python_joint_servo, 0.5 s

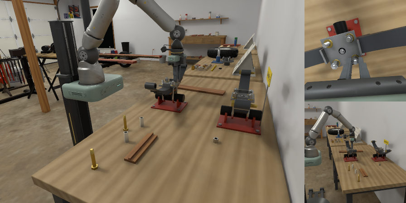R joints -13 28 1 105 0 47 24, 527 114 959, 0 0 -100, 19 98 0, 16. Torso joints 534. Base. Camera 829 -833 1216, -40 84 -37, 91 42 -3
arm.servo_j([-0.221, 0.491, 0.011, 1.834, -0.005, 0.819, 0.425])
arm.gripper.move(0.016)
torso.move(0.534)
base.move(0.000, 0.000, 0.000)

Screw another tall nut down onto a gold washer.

arm.servo_j([-0.423, 0.502, -0.246, 1.837, 0.165, 0.823, 1.387])
arm.gripper.move(0.000)
